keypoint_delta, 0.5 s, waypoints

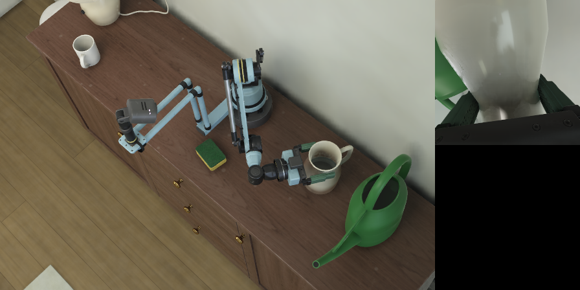R 126 1717 863, 98 6 21, -20 -11 97, 89. Camera 1909, -10 87 48, 99 11 0

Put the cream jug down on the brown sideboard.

R493518508498490501508506483
